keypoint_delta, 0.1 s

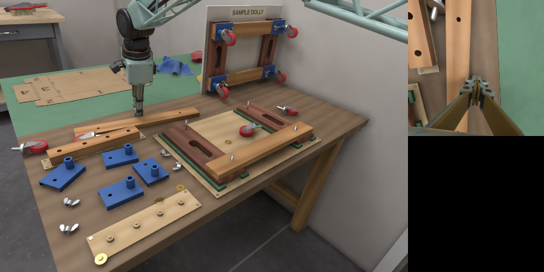R -220 469 867, -9 98 19, -40 -20 90, 0. Base. Camera 1297, 4 54 84, 100 -7 0

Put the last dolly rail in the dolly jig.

R499502501503501495500499503 B500500500
